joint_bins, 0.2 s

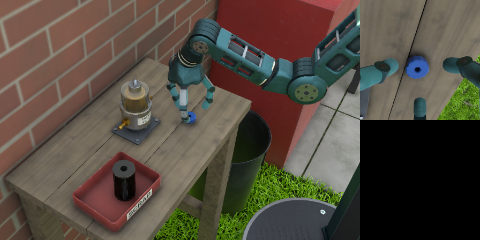R joints 13 19 96 -15 -90 -152, 486 -105 870, -13 14 -98, -70 69 19, 67, tips 0 -41 153, 37 21 153, -37 21 153. Torso joints 706. Camera 578 771 1676, -6 -72 -70, -100 3 5

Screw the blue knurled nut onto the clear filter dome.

128 127 124 128 133 129 92 128 129 128 126 127 128 130 127 128 128
